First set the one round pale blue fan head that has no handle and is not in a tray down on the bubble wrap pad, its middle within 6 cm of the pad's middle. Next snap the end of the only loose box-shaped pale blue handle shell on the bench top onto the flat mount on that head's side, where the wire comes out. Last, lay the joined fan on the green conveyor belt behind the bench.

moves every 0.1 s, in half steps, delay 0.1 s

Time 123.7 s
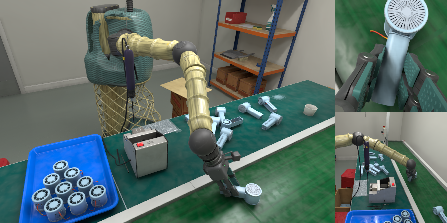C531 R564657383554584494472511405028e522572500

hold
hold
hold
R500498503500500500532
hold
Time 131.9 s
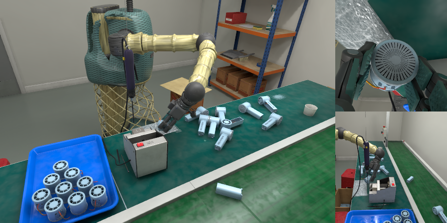C531 R502648468447582520472504404052e558578571

R465526536508500518500
R481526518
R492524506500500503500
R499518501
R500512500
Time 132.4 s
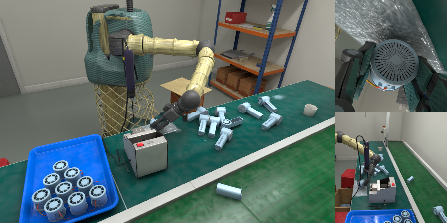C531 R493654477436573523471505404052e559588576

R500506500
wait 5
R500500500
hold
hold
R500500500
hold
hold
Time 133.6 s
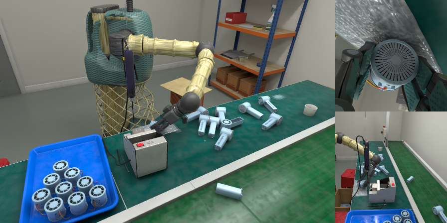C531 R493656476436573523471505404052e559589576

hold
R500500500500500500510
R500500500500500500506
hold
hold
R499500501500500497500
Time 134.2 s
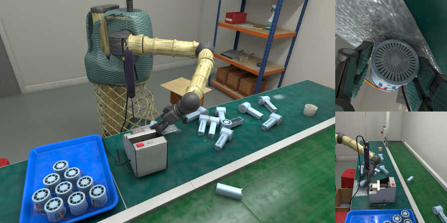C531 R493657476435573523471505404058e559590576

R496500502494500486500
R495500503489500474500
R493498505486500468500
R495498503484500467500
R493500502486500468500
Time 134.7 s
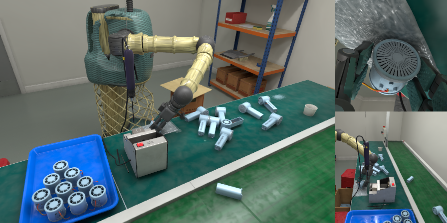C531 R492657477451585517472502404058e559582577

R492500503487500470500
R488500505489500474500
R482498505492500479497
R478498507495500485500
R478500507496500486500
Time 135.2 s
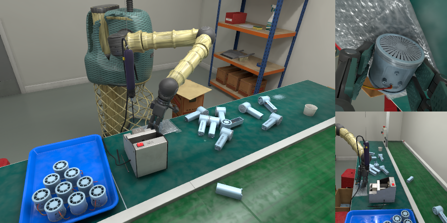C531 R488657478473596508472500404055e558569575

R479500508497500489500
R481498507497500489500
R483500507497500492500
R488500505498500496500
R495498503500500497500
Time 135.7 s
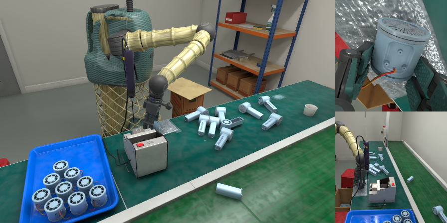C531 R483657480483598505472500404055e556563571

hold
R500500500
hold
hold
hold
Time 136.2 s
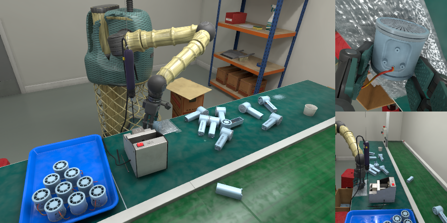C531 R483657480483599505472500404055e556562570

hold
R500502500500500500503
R500506500
hold
hold
R499496499
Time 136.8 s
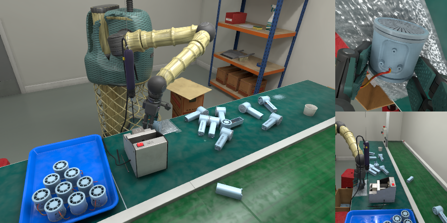C531 R483658480483598505472500404058e556562570

R498494496
R500494494
R500494494
R498494496
R498494496
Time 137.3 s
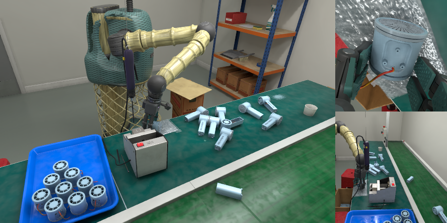C531 R483657478483599505472500404058e556562569

R498494496
R498494496
R498496496
hold
hold
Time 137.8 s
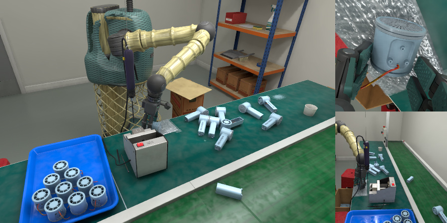C531 R482655477483598505472500404058e555561568

R500498500
hold
hold
hold
R500498500
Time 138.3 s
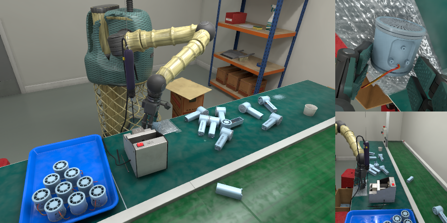C531 R482655477483598505472500404058e555561568

R499498499
R499498499
hold
hold
R500498503
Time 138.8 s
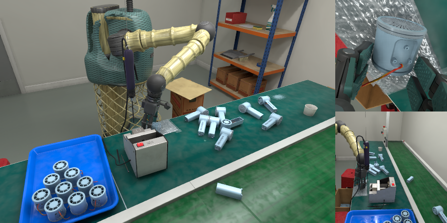C531 R482655476483598505472500404058e555561567

R502498504
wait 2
R499500501
hold
R500500500500500500508
hold
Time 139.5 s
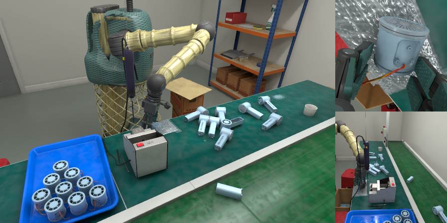C531 R482655477483599505472500404058e555561568

R499500499
R499498499
hold
hold
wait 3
R501466499
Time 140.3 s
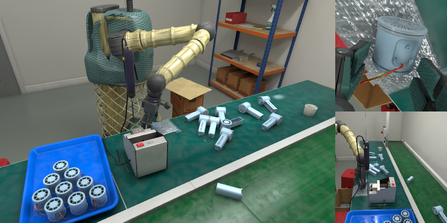C531 R482655477483598505472500404066e555561568

R508434494499500499482
R522432479498500496500
R540450461497500492500
R559470440498500487500
R571480427496500483500
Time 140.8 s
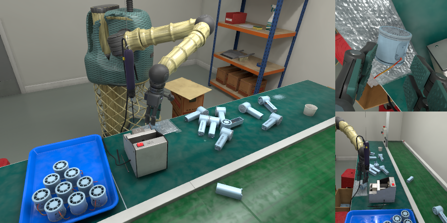C531 R489641470488599503472500404048e554553569

R574484424495500482500
R577486424493502483500
R577486424493502483500
R577488424495500482497
R575490422493500481500
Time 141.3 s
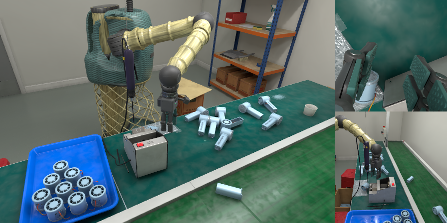C531 R509637450503600499471500404048e550548558

R571496421492500482500
R568504418492500482500
R565514416493500481500
R562522413493502481500
R559524413493502481500
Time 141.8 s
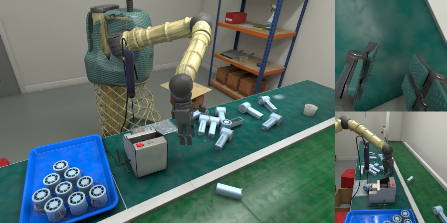C531 R528638427519598494471500404045e545547544

R560522415493500481500
R560522415492500482500
R559522413492502482500
R562524413493502481500
R558522415493502481500
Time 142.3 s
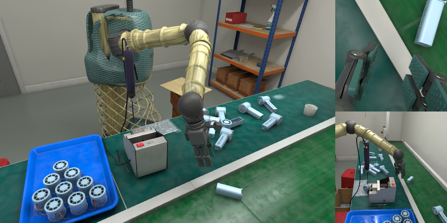C531 R544644404534594489470500405045e538554525

R554520422493500483500
R542514438494500486500
R529510459495502490500
R513504482497502495500
hold
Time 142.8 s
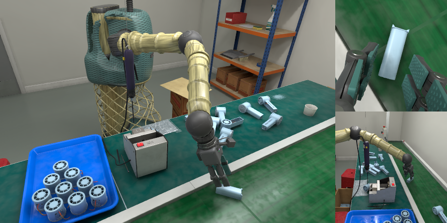C531 R556649387544589486469501405045e529562510

hold
R500498500499500499500
R496496507499500501513
R478486539499500507500
R460474574499500516500
